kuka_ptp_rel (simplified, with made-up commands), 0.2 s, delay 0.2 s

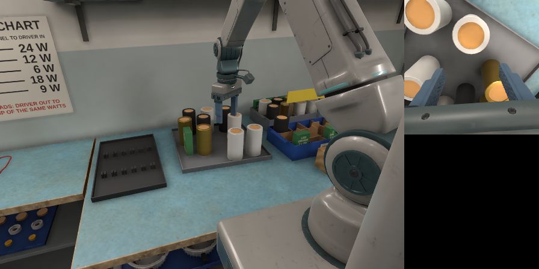R joints -15 31 -14 101 9 49 -36, 568 39 159, -1 0 -100, -54 84 0, 74. Torso joints 509. Base. Camera -161 333 486, 86 -24 -45, -28 -96 -3

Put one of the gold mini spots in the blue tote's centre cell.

PTP_REL {A1 -1.47, A2 1.52, A3 0.57, A4 -2.75, A5 0.19, A6 0.99, A7 0.29}
SET_torso({t1 -0.9})
